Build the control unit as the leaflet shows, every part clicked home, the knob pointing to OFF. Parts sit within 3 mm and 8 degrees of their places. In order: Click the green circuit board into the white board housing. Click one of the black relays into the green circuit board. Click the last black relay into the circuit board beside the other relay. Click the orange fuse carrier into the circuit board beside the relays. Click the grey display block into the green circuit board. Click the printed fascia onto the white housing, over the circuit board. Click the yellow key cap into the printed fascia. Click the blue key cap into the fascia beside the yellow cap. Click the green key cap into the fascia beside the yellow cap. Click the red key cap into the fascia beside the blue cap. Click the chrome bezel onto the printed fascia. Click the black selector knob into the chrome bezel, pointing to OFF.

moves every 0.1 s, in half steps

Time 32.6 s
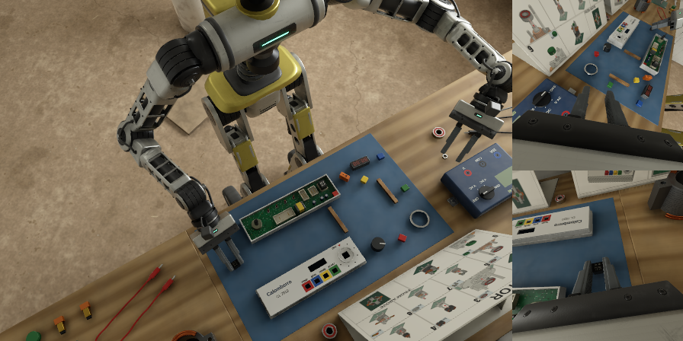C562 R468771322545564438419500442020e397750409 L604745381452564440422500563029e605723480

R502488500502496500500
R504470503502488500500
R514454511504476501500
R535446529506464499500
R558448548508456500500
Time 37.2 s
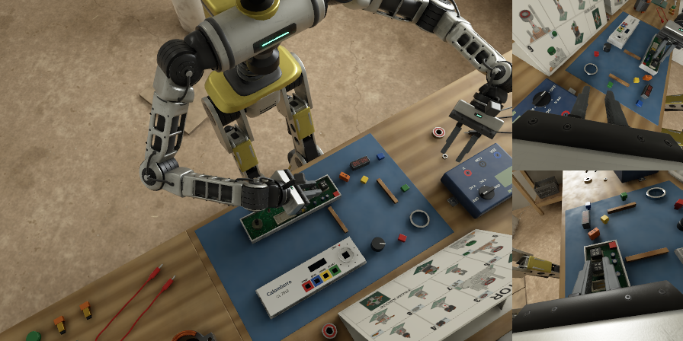C562 R521767373570562536547499411020e418749380 L604745381452564440422500563029e605723480

hold
R498504500499500504523
hold
hold
hold
R500496502
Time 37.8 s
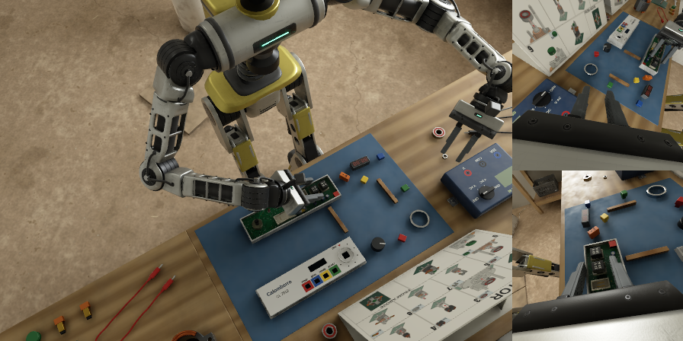C562 R521768373569563536546500411043e418749380 L604745381452564440422500563029e605723480

R500480502500496500500
R504464503500492500500e517496485
R520454510500484500500
R539456520500476500500
R552470527500472502500
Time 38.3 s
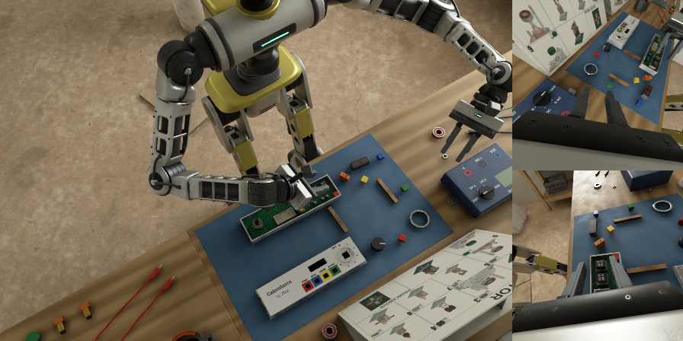C562 R525759375564563543556500417043e426748374 L603745381452564440422500563029e605723480

R561486531500472502500
R563500531500472500500
R561510531500474500500
R548524526500474500500
R533534519500474500500
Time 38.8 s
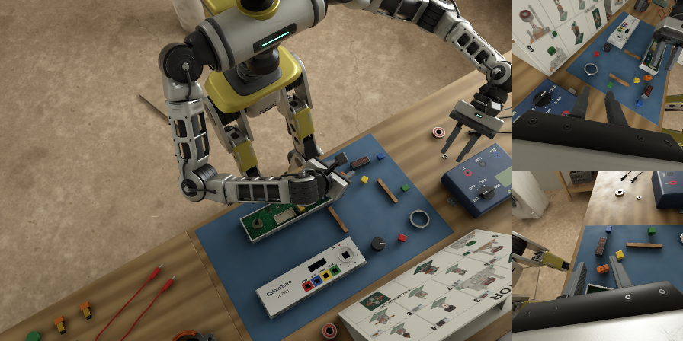C562 R541759384550564558576500435043e447746370 L604745381452564440422500563029e605723480

R516534509500478500500
R503526505500484500500
R500516500500492500500
R500508500
hold
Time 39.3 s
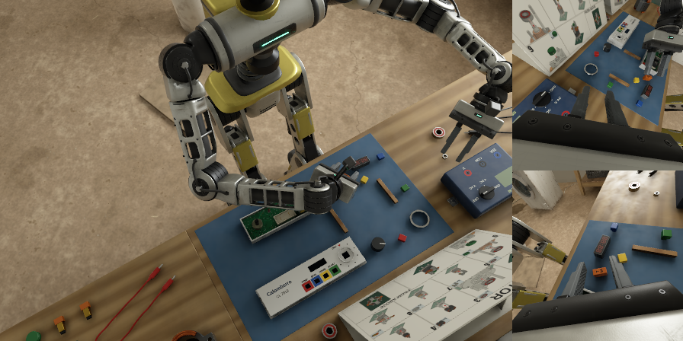C562 R543765385542564564583500445043e452746370 L604745381452564440422500563029e605723480

R500502500498500500500
hold
hold
R498510500
R496522499500498500500
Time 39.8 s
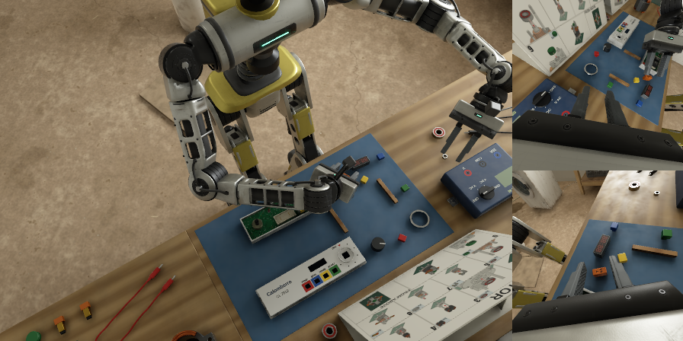C562 R543766385542564564584500445043e452746371 L604745381452564440422500563029e605723480

R498528500
R500522500
R500512500
hold
R500502500
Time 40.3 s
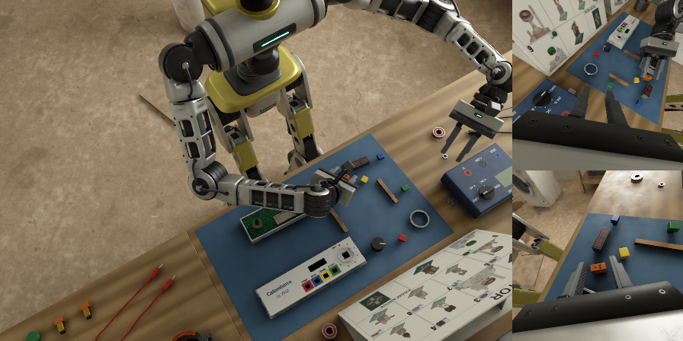C562 R542771385542564564584500446043e452747371 L604745381452564440422500563029e605723480

hold
R500500500500500502460
R500500500500500500460
R500500500500500500473
R500500500
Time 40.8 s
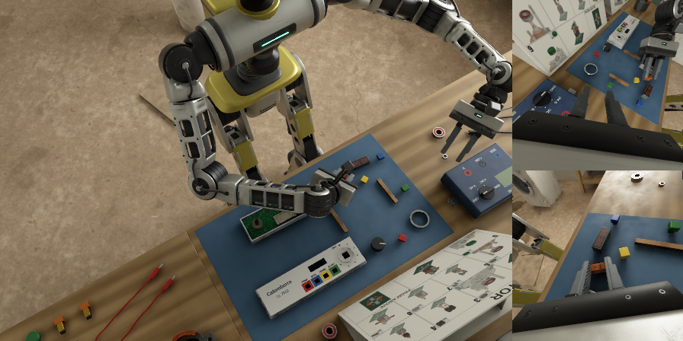C562 R542771385541565564584500446026e452747371 L604745381452564440422500563029e605723480

R500496500
R500480500500506502500
R499460496497512504500e495498497
R488440489496518507500
R469432484496524509500
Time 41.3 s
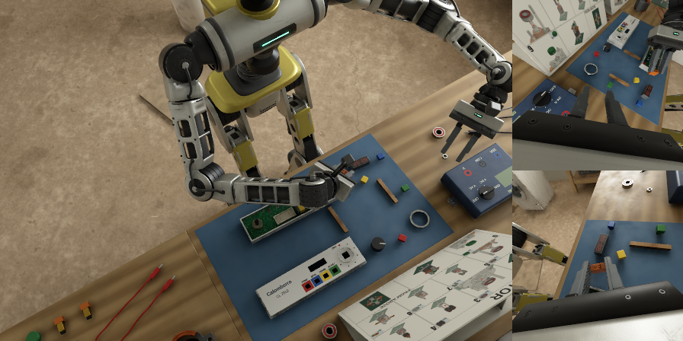C562 R541761383545568558578502437026e450746370 L604745381452564440422500563029e605723480

R439444469496528511500
R416466461496528511500
R409490457498528512500
R414508460500526512500
R435526469500526512500e431498517
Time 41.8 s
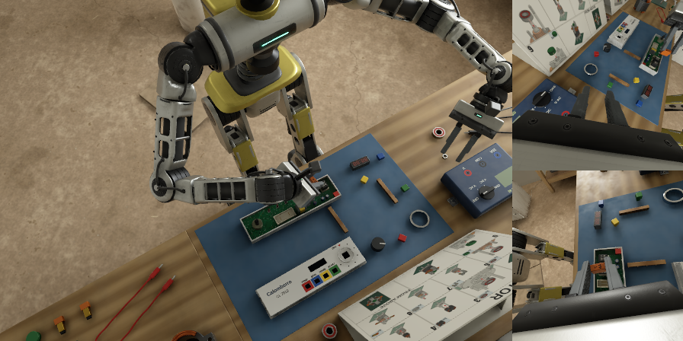C562 R519756373551574543558507419026e429742368 L603745381452564440422500563029e605723480

R457536479498526512500
R480534490498522512500
R493526495500518508500
R500518498501510504500
R500510498
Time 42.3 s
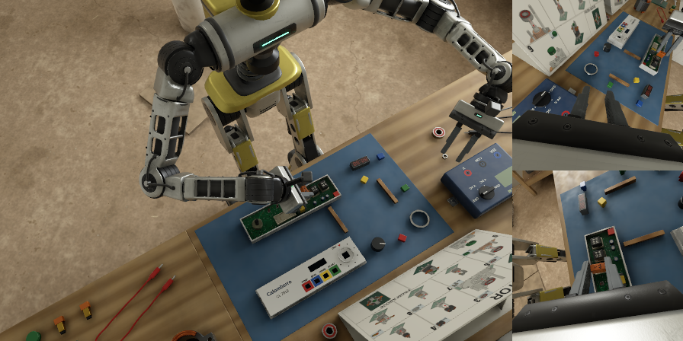C562 R515764370552578534544510411026e421743371 L604745381452564440422500563029e605723480

hold
hold
hold
R500508502
R500516500
R505514497
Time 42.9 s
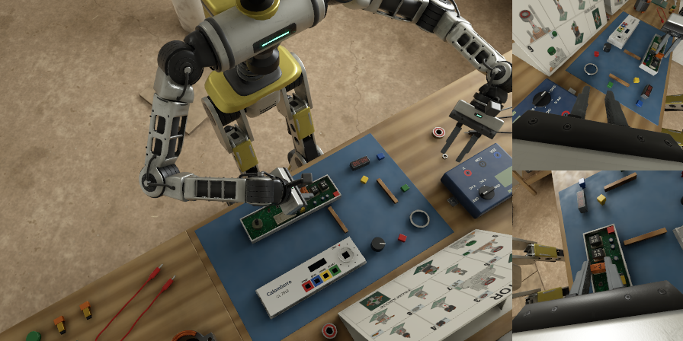C562 R515766370552578534544510411026e421743372 L604745381452564440422500563029e605723480

R509506496499500496500
R507500497499496484500
R500500500502492472500
R496502499502500468500
R496502499502510472500
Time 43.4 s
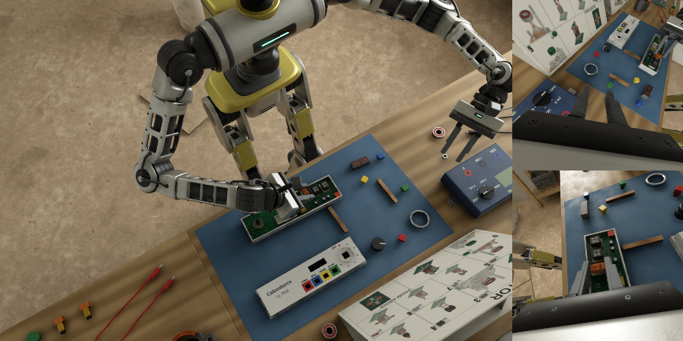C562 R516766370566566536546502411026e416745376 L604745381452564440422500563029e605723480

R498502500499506484500
R498504502499498494500
R498506500500496500500
hold
hold
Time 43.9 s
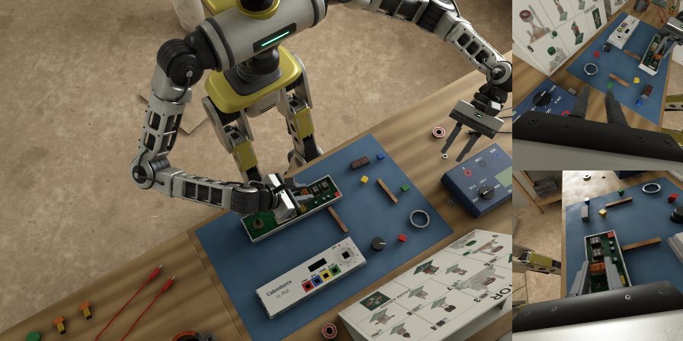C562 R516767370569563536546500411026e413746379 L604745381452564440422500563029e605723480

R500520500
R500532500
R498534502
R498532502
R498518500
